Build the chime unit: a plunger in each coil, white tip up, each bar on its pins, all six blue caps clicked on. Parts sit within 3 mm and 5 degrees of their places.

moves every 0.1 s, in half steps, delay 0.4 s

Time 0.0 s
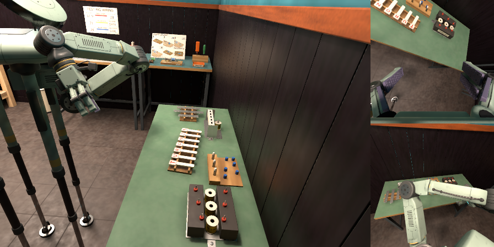C529 R429586404553581475520459411120e446563491

hold
B501498498
B502492494
B505484487
B507476481
B509469476
B510464472
B511461469
B510460469
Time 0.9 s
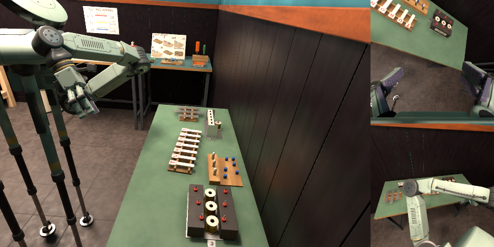C529 R430586398552581473518459411120e448563486

B510461469
B510463470
B509467474
B508473479
B506480484
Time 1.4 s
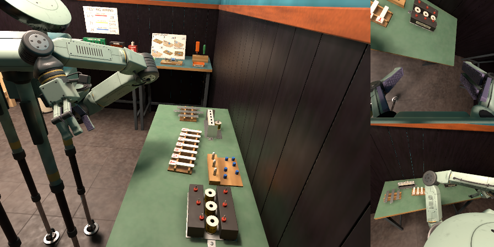C529 R434586370549581468508459409120e461563457

B503489490
hold
hold
hold
hold
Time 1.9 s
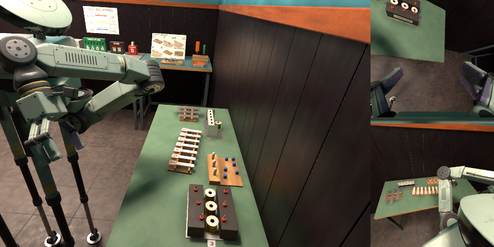C529 R434586348546581464501459409120e469563431

hold
hold
hold
E512502
E538507
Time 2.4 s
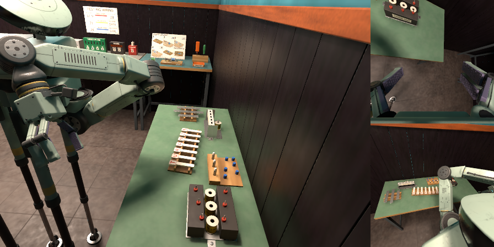C529 R434586348546581464501459409120e469563429

E567513
E583517
E577515
E551510
hold
hold
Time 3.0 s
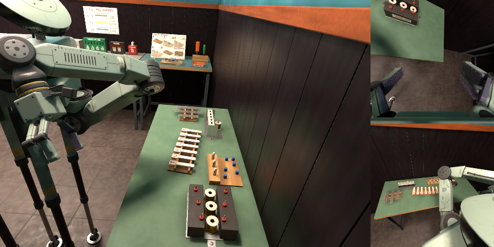C529 R434586348546581464501459409120e469563429

hold
hold
hold
hold
R513504507500498502500
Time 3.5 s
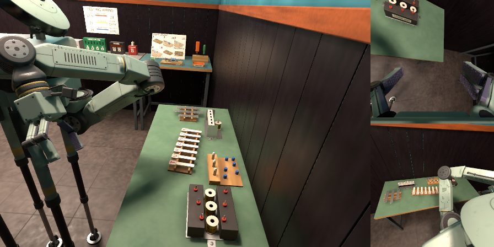C529 R434586348546581464501459409120e469563429

R530508517500498504487
R557516534497494512500
R576522546494490519463e542560577
R589524552492488521500e531552608
R593524554490486519460e522554613
R593526556491482513460e508544615
R593526556491480507460e494532612
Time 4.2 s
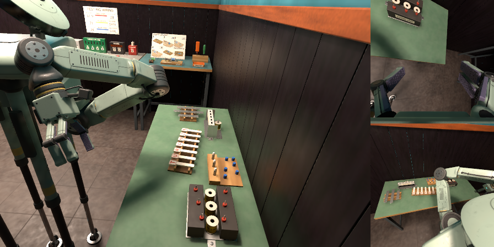C529 R442588353542583464506458409111e473568434

R591524554492478501460e490530593
R593524556494474499460e492536578
R595526556496472498460e491536563
R593526554498472496468e486526559
R595524554498472498500e471502567
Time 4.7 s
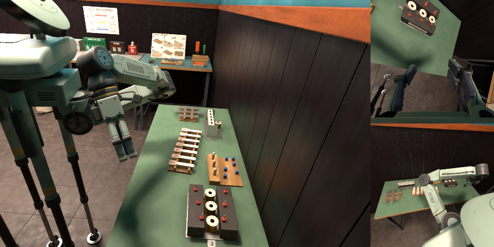C529 R466595368537585462524452416067e477581463

R593524556498474500500e467496563
R592524558502474502500
R593524556503474508500
R587524552506476519500
R576524546509480525500
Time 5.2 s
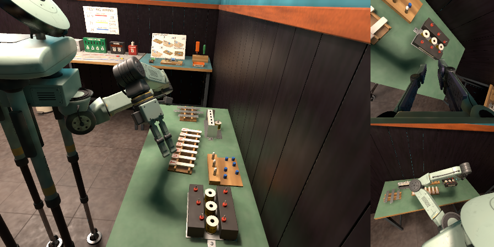C529 R491602383546583470544449426022e473588481

R568522543511482531500e508496485
R558522536511484533500e504476480
R555522534513486534500e503466474
R555524534513488534500e510478467
R553530534511488531500e518500462
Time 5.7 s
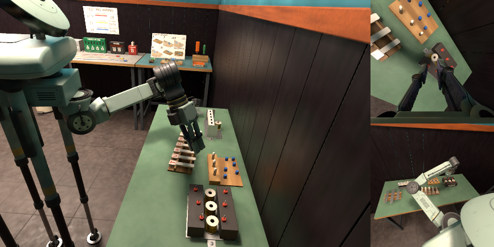C529 R513608397538591483565461435021e471591487

R553538534511488529500e516496460
R543548527510488523500e509490469
R532548520506490515500e508500481
R517542512
R506530503
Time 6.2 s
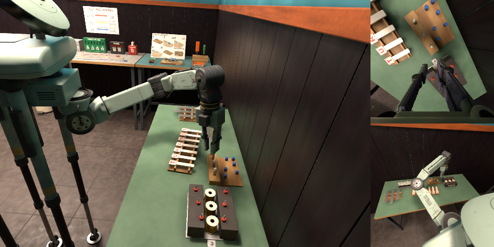C529 R528615406509599496580490441021e474587480

R500516500
R500506500
R500502500
hold
hold
